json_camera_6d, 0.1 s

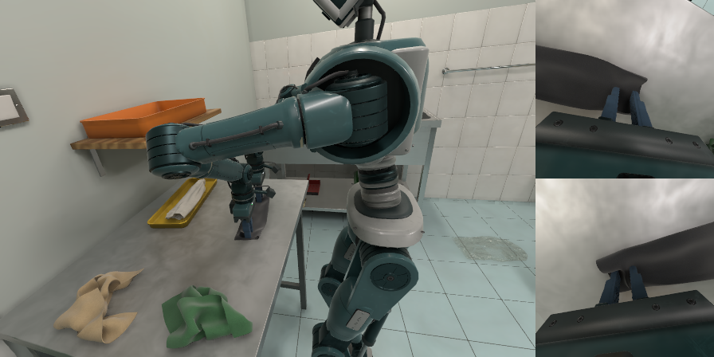R -32 78 1010, 10 90 42, -14 43 -89, 18. L -62 173 815, 9 90 42, -13 43 -89, 21. Base. Camera 1330, -10 -90 -42
{"right": {"position": [-0.032, 0.078, 1.010], "rotation": [0.985, -0.027, -0.169, -0.141, 0.432, -0.891], "gripper": 0.018}, "left": {"position": [-0.062, 0.173, 0.815], "rotation": [0.988, -0.029, -0.153, -0.127, 0.428, -0.895], "gripper": 0.021}, "base": [0.000, 0.000, 0.000]}

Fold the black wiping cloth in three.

{"right": {"position": [-0.032, 0.083, 1.008], "rotation": [0.985, -0.025, -0.168, -0.141, 0.429, -0.892], "gripper": 0.012}, "left": {"position": [-0.061, 0.174, 0.820], "rotation": [0.988, -0.031, -0.154, -0.126, 0.436, -0.891], "gripper": 0.013}, "base": [0.000, 0.000, 0.000]}
